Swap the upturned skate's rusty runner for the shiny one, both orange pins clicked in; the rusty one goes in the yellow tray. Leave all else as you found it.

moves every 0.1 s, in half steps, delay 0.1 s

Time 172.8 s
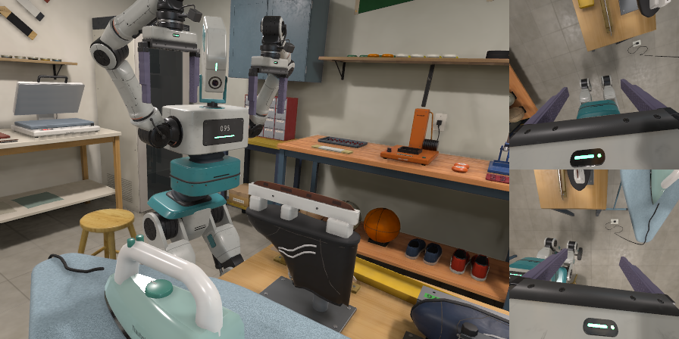C515 R446519477500600500430500429128e393487517 L512529536500600500430500429128e526488605

hold
B500500496
B500500487
B500500474
R497500500 L498500499 B500500461
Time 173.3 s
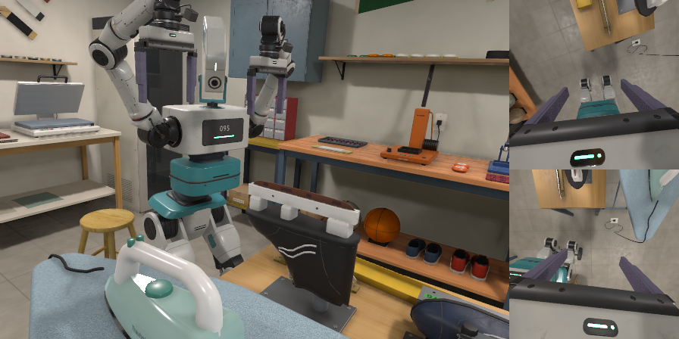C515 R443519477500600500428500431128e391487517 L510529534500600500428500431128e526488603

B500500451
L498500499 B500500442
R498500499 B500500434
B500500429
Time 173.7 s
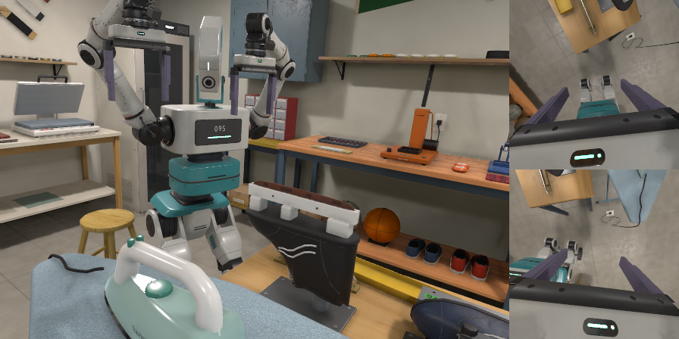C515 R422519480500600500418500443128e379487527 L497529525500600500418500443128e525488592

B500500427
B500500427
B500500430
B500500434
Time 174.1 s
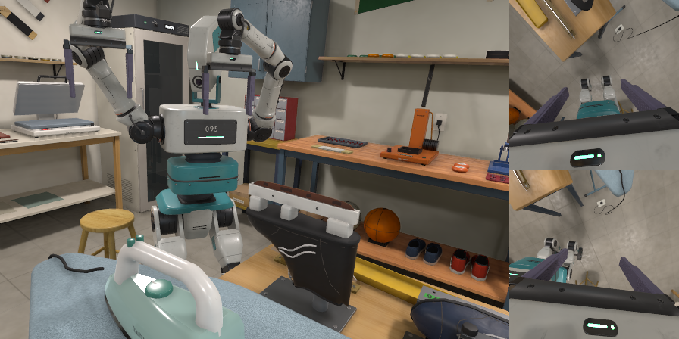C515 R394519489500600500407500463128e363487544 L478529516500600500407500463128e520488575

B500500441
B500500450
B500500460
B500500472
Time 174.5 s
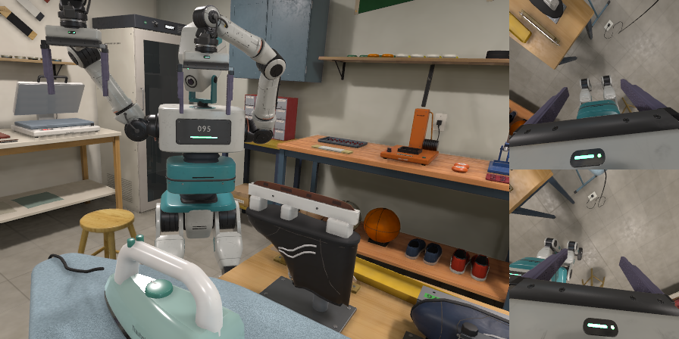C515 R375519500501600500402501480128e354487561 L462529512500600500402500480128e514488562

R503500500 B500500485
L503500500 B503500493
B511500489
B524500477
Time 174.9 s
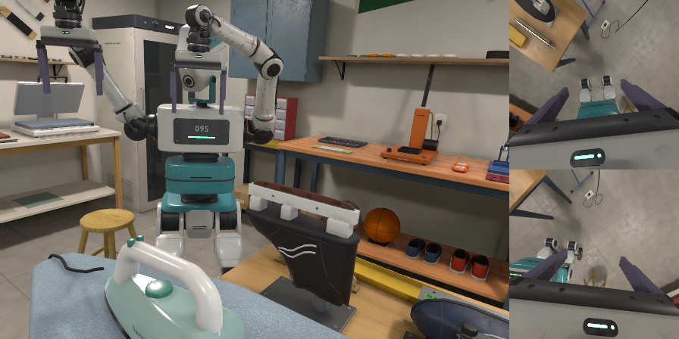C515 R371519503500600500401500485128e352487566 L458529511500600500401500485128e511488557

L498502496 B538499464
L498502496 B549498454
B555497447
R497500500 B559497442
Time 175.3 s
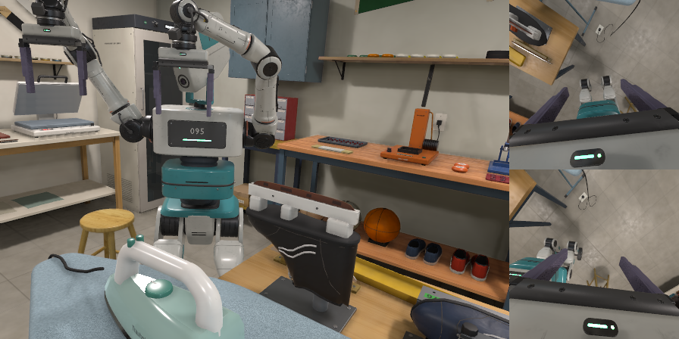C515 R361519495500600500400500496128e350487561 L449529492500600500400500497128e508488536

B560497441
B557497444
B551497450
B542498459
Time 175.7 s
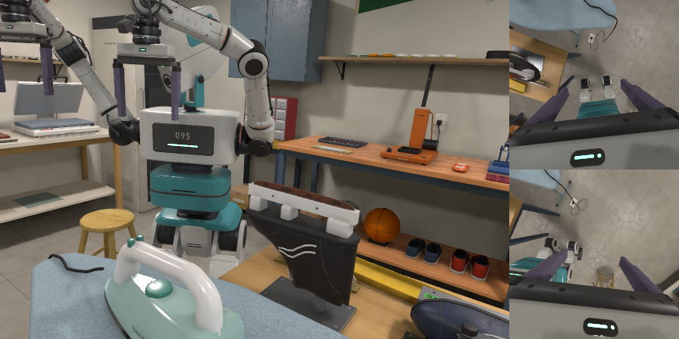C515 R345519486500600500401500514128e346487553 L431529467500600500401500514128e497488500

B531499470
R502498501 B519499482
hold
R502500501 B501500506
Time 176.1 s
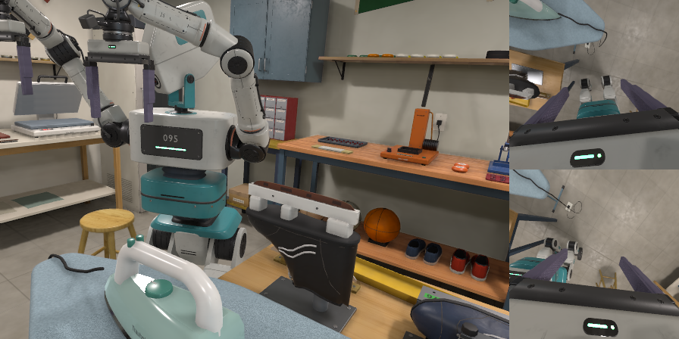C515 R337519482500600500402500522128e343487548 L421529457500600500403500522128e488488481

B501501517
B505501527
R502500497 L502502497 B508500536
R502500497 B510500544
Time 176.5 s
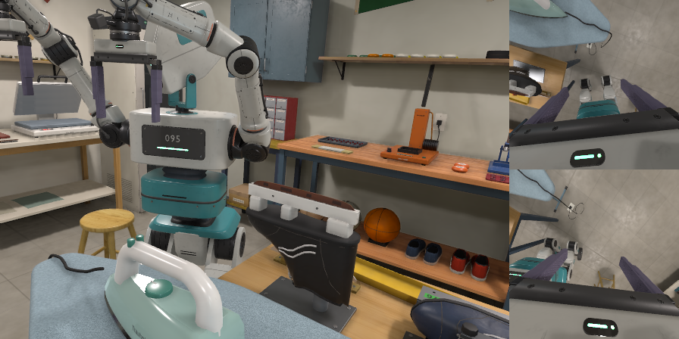C515 R341519474500600500401500516128e343487543 L427529455500600500401500516128e491488482

R501500498 B511500552
L503500500 B512501559
B514501565
B515501570
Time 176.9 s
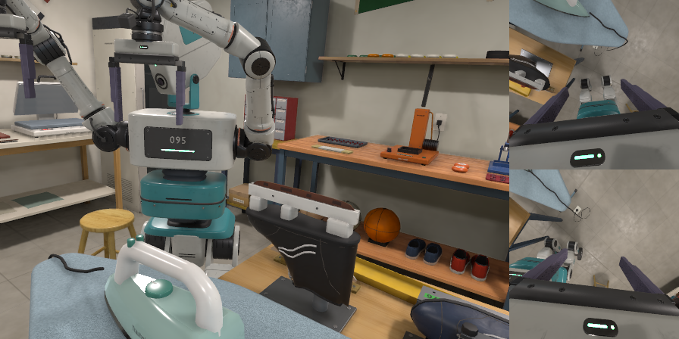C515 R355519452500600500400500499128e344487521 L442529448500600500400500499128e500488485

R501500498 B515501574
B515501576
B516501577
B516501578
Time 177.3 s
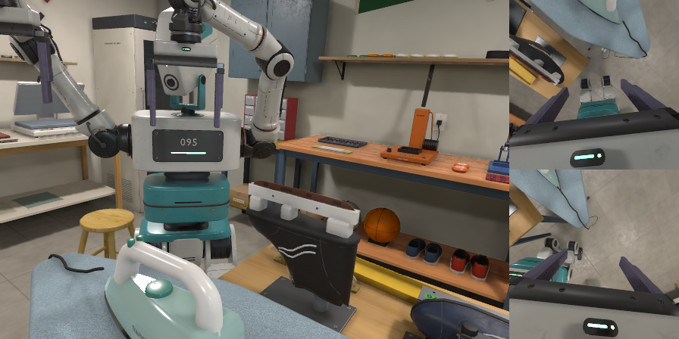C515 R378519427500600500403500476128e352487492 L465529443500600500403500476128e512488492

B516501577
B515501574
B514501570
B513501565
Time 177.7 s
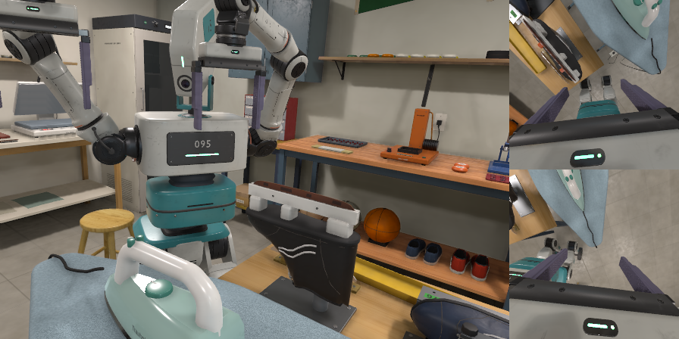C515 R408519407500600500411500454128e367487464 L488529443500600500411500454128e523488502

B512501559
B511501552
B509500544
R497500500 B507500535
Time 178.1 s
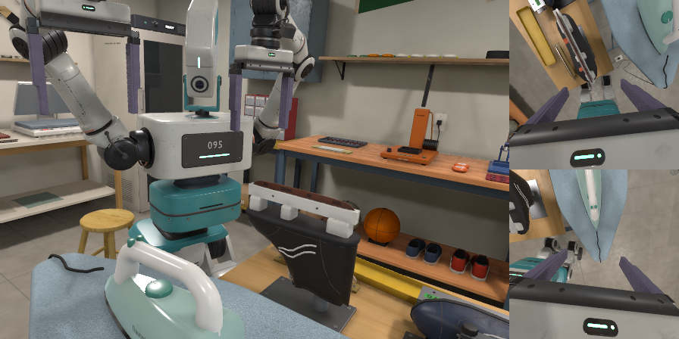C515 R433519398500600500421500439128e384487445 L505529447500600500421500439128e529488512

B505500526
L498500499 B503500517
R497500500
R497500500
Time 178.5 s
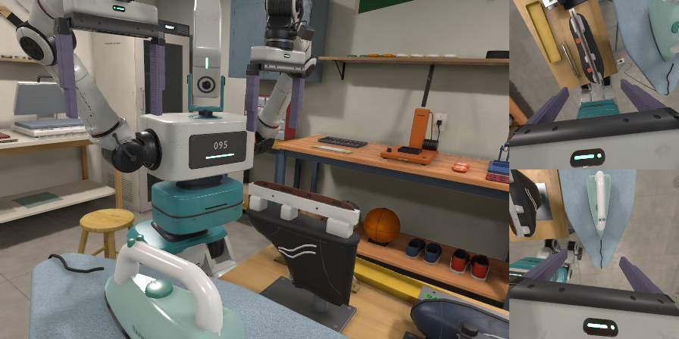C515 R443519395500600500425500433128e392487438 L512529449500600500425500434128e531488517

hold
hold
hold
R500496500 L500496500
R500486500e500486500 L500486500e500486500
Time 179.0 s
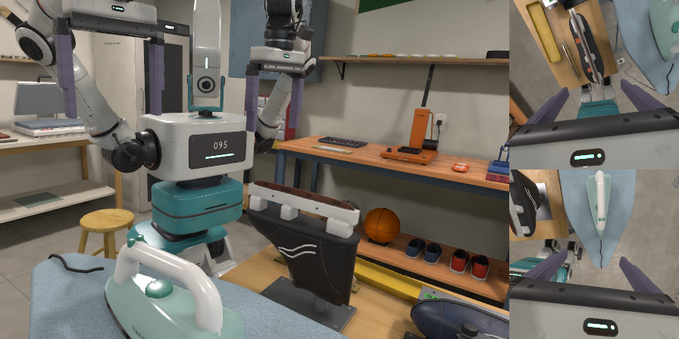C515 R442519395500600500425500434128e392487438 L512529449500600500425500434128e531488517

R500470500e500468500 L500470500e500468500
R500456500e502458501 L500456500e498460499
R500448500e506456502 L500448500e495460497
R500454500e504458501 L500454500e497460498
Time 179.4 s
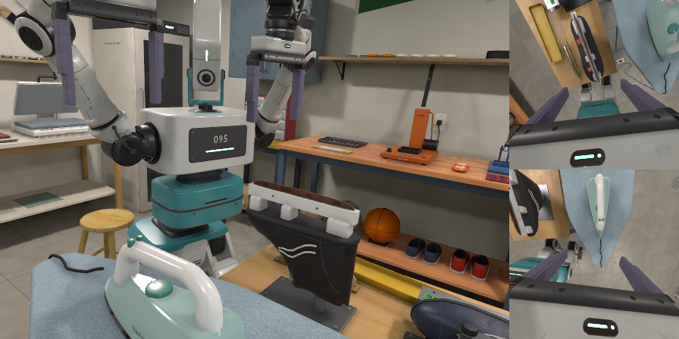C515 R442513395500600500425500434128e392481438 L512522449500600500425500434128e531482517

R500462500e498462499 L500460500e500460500
R500464500e498462499 L500464500e502460501
R500464500e498462499 L500464500e502460501
R500472500e494464498 L500472500e505462503
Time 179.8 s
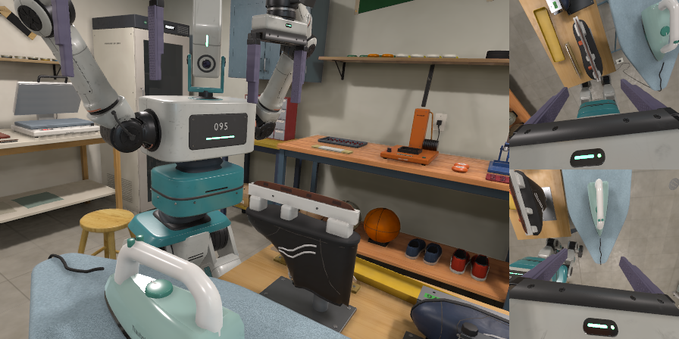C515 R442503395500600500425500434128e393472438 L511513449500600500425500434128e530473516

R500486500e493478500 L500486500e508474503
hold
hold
hold
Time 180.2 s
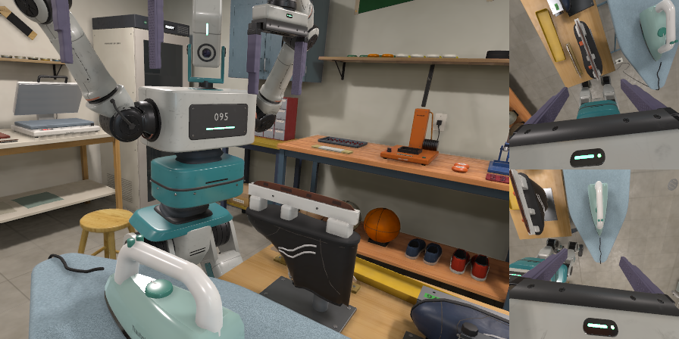C515 R442499395500600500425500434128e392467438 L511509449500600500425500434128e531468517

hold
hold
hold
R497500500500502500500
R493500500500504497500
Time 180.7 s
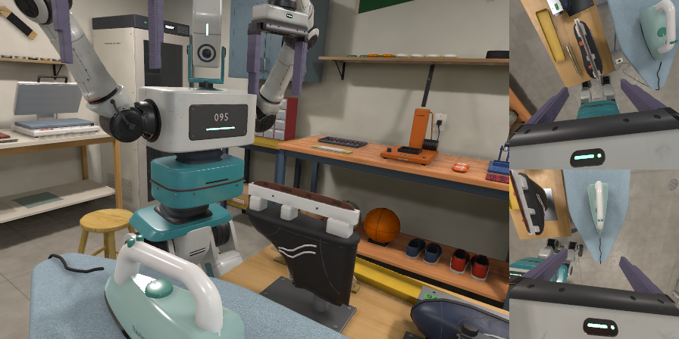C515 R442499395500600500425500434128e392467438 L511509449500600500425500434128e531468517

R490500500498506496500
R486500502499508494500e483500513
R483500503499510494500e478500516
R482500502499512492500e474504516
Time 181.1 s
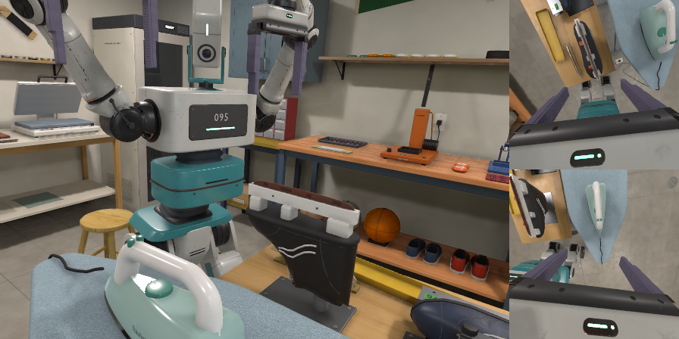C515 R440499396503600499422502438128e389468440 L511509449500600500425500434128e531468517

R479502502500514490500e468506517
R475504504500518490500e466508520
R474504506499518487500e462512522
R474506506500518486500e458516524
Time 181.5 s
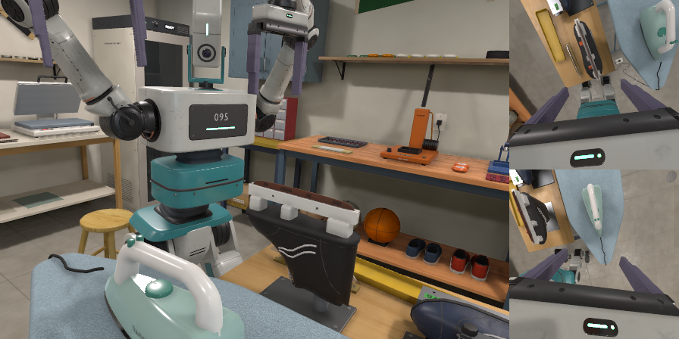C515 R435500396511599498415508448128e382469444 L511509449500600500425500434128e531468517

R474510506502520484500e456518523
R474514509504522483500e453522525
R475516511506522482500e451526527
R477518511506522477500e450530525
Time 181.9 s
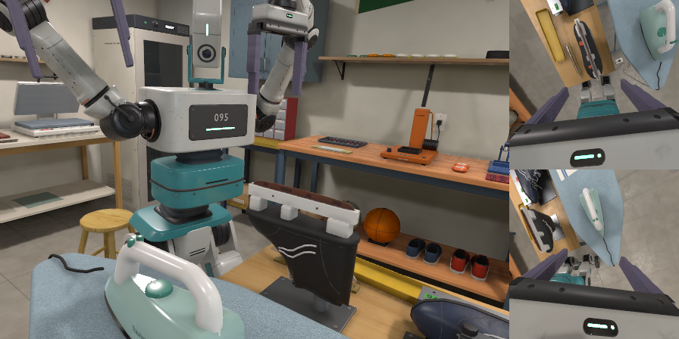C515 R429502398524597497410521462128e372473449 L511509449500600500425500434128e531468517

R481520513509522477500e450536525
R485522514510520475500e450542521
R491524516511518474500e450548518
R494524518511516474500
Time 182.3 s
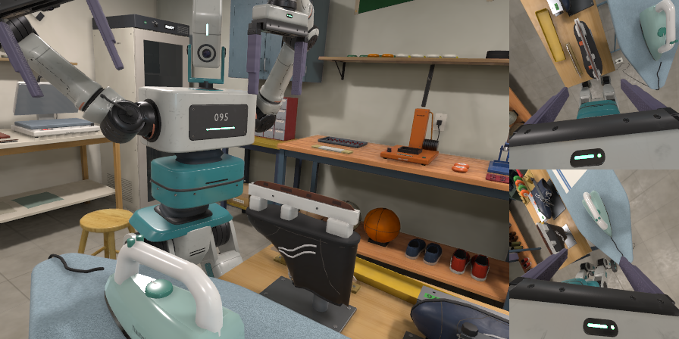C515 R425507401541591498411540479128e360481455 L511509449500600500425500434128e531468517

R499520519511510474500
R503516517510502473500e459568495
R508512513507496470500e462578480
R511504513503488472500e469584468
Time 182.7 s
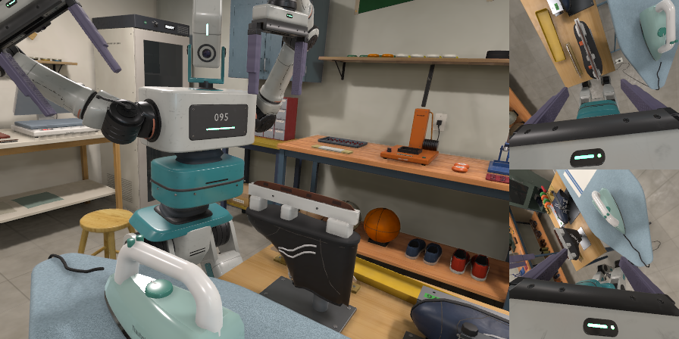C515 R425511405560580502421560488128e350495457 L512509449500600500425500434128e531468517

R515496513494478474500e481582454
R519490511487472476500e493582441
R523486509482468477500e507578429
R527478510478466479500e519566425
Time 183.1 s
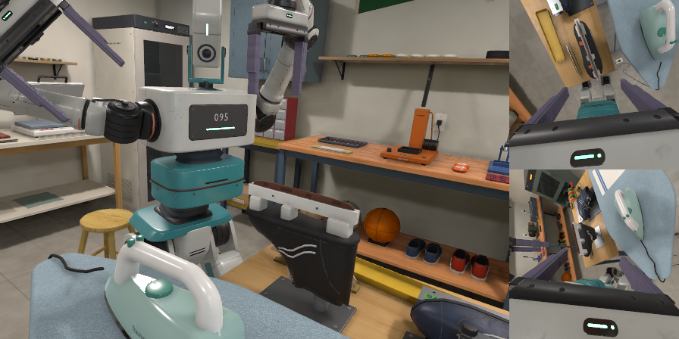C515 R429510408574566510439573471128e345514447 L511509449500600500425500434128e531468517

R534472514474464481500e532552422
R539470518472464485500e542544417
R541470522474468489500e552528417
R547474524480474493500
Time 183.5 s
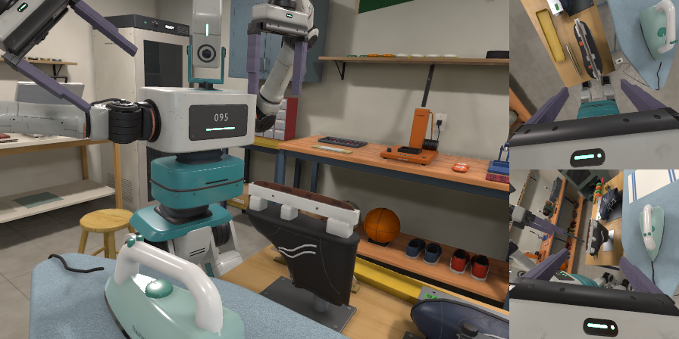C515 R437504411579558518461571442128e351527429 L511509449500600500425500434128e531468517

R555486527492482504500e566500432
R565504529506494519500e568482436 Le502498501
R568526529521510532500e566470449
R561542524530524541500e556466464
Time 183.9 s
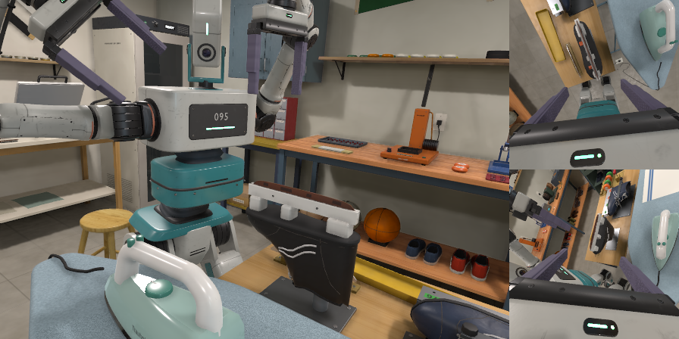C515 R450503417572565524460567437128e366526413 L511509449500600500425500434128e531468517

R550552519530532544500e542470476
R540554516526536543500e534472483
R532554513522540541500e535472486
R526552511518542540500e530472489
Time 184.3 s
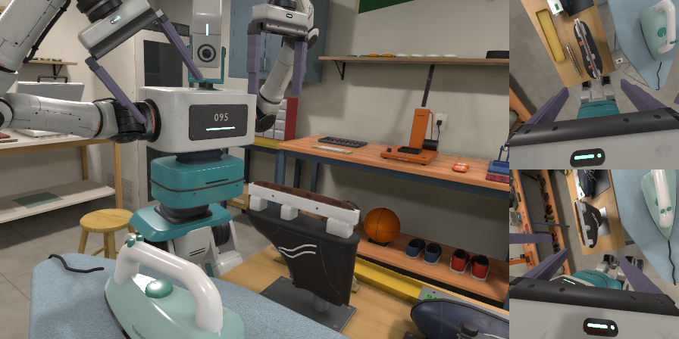C515 R460515421553581524426558466128e377519407 L511509449500600500425500434128e531468517

R520552510515542538500e527472493
R514548508512542535500e525472496
R508544506507540535500e524470497
R505540503502540531500e523470499
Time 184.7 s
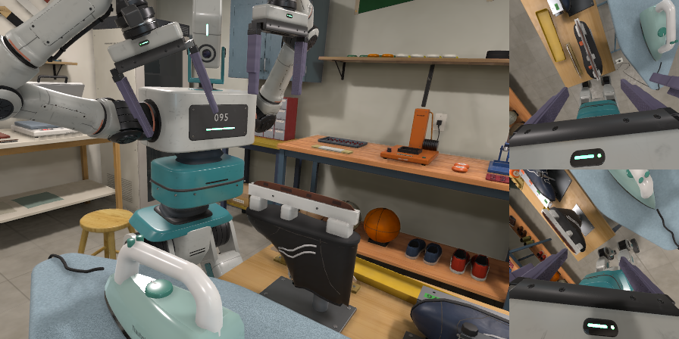C515 R465526423534592519406535499128e383513405 L512509449500600500425500434128e531468517

R502538501500540527500e520476500
R498536499499538526500e516476502
R497532498498536523500e515474503
R497528498496532519500e515478503
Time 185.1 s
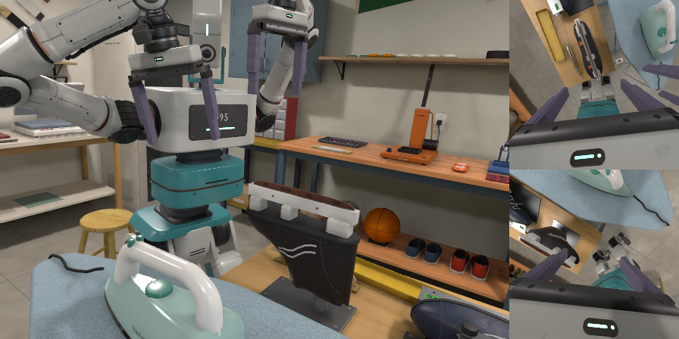C515 R465534423518598511405514528128e388506405 L511509449500600500425500434128e531468517

R494524498494530518500e512480504
R492520497494526515500e509482504
R493516495493522513500e509484504
R493514495495520511500e508486503
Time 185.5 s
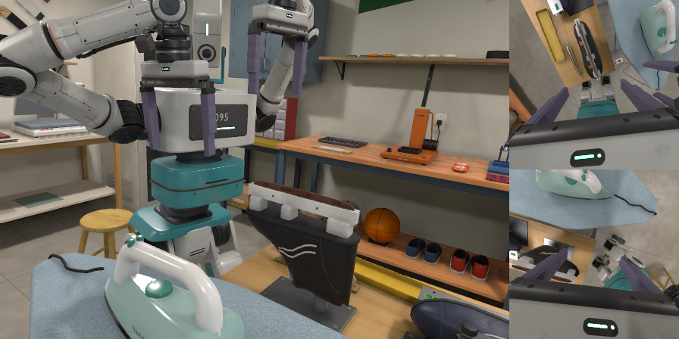C515 R463539423506600504412504548128e391502406 L512509449500600500425500434128e531468517

R495512497494516508500e505488503
R495508497495512507500
R497504498498508503500
R498504499499506502500
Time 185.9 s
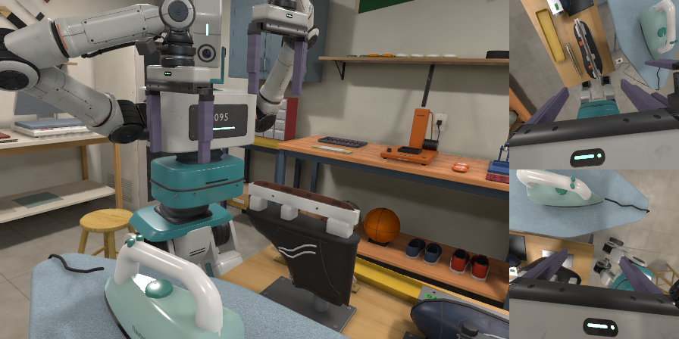C515 R462542422501600500419500558128e392499406 L511509449500600500425500434128e531468517

hold
hold
hold
R523506512500500500460 L520516514500498500460
R547512524500500500460 L541532529500496500460
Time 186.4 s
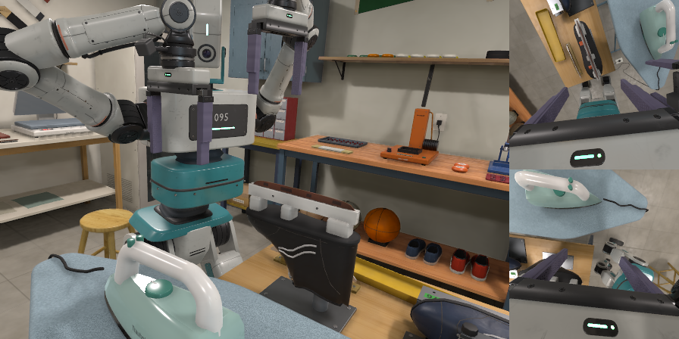C515 R462542422500600500420500560128e393499406 L511509449500600500425500434128e531468517

R561514531500500500460 L560542540500494500460e556502552
R564516534500498500460 L565550547500492500500e558506559
R564518534500498500460e565474505 L565552549500492500460e559512562
R567516533500500500460e566476508 L568552549500492500460e556516560
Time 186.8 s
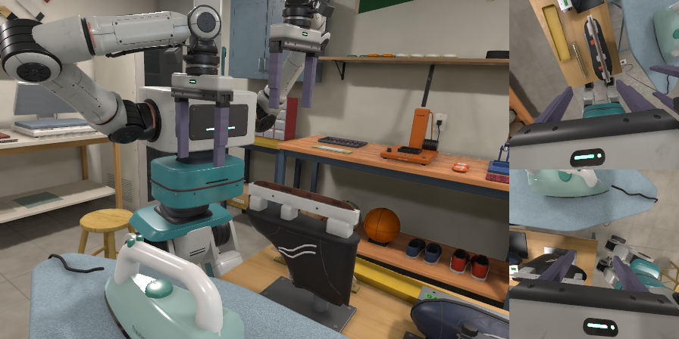C515 R474545428500600500419500559086e405494405 L523518457500600500428500430096e543469528

R569516535501500498469e567482509 L568552549500492500460e552520557
R567518533 L568552549502494501470e548524557
R566516532 L568552549502494501500e544526556
R566516535 L568552549501492498500
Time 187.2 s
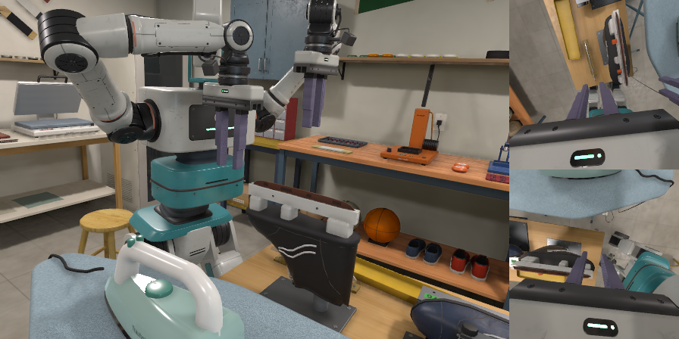C515 R489549435499600500419499559034e420490407 L538530468500600500432499427026e555473541

R566518535 L568552549501492498500
R567516533 L569552547500492500500
R566516532 L568552549500492500500e530536554
R564516534 L567550548501494498500e523534551
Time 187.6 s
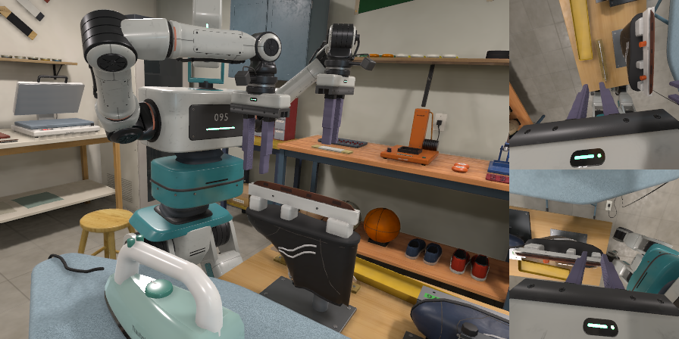C515 R504553443499600500419499559034e436489411 L554542479500600500437499423026e565481553

R559516530 L555542540501494498500e520532541
R549512525 L542534530e521534530
R528506513 L523518516500498500500
R509502504 L507504505
